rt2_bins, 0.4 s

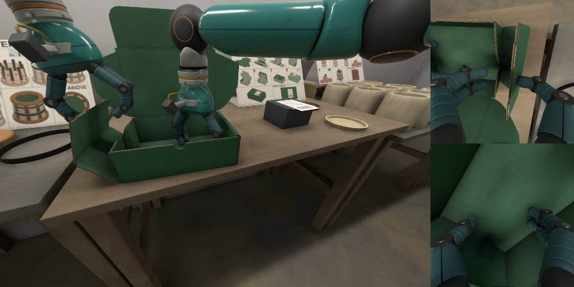R 514 -64 799, 1 0 -100, 73 69 1, 85, tips 0 -52 146, 12 51 146, -12 51 147. L 510 118 889, 0 -14 -99, 3 99 -14, 43, tips 0 31 130, 12 -29 131, -12 -29 131. Base. Head -15 31. Camera 189 -23 994, 83 -22 -52, -26 -97 0

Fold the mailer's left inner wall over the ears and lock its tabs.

0 128 128 128 128 128 128 83 128 128 128 128 128 128 128 128 128 129 157 138 122 127 128 174 128 128 128 128 128 128 128 128 128 128 128 128 128 128
